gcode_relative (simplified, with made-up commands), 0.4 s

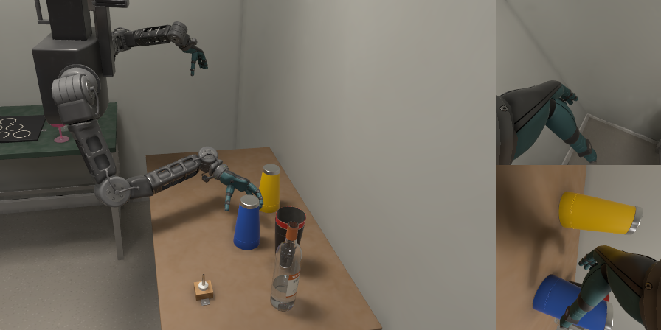R 573 -327 89, 11 -87 -47, 99 16 -6, 96, tips 15 -13 123, 21 106 124, 4 107 125, -12 107 122. L 439 451 335, 13 -4 -99, -55 -84 -4, 96, tips 15 12 123, 21 -106 124, 4 -106 125, -13 -107 122. Base. Camera 387 -1527 956, 14 86 -50, 99 -13 6

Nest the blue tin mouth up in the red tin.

T1 G91 G1 X-1.0 Y-2.8 Z-15.7 A6.0 B-1.6 C-1.8 S96.0
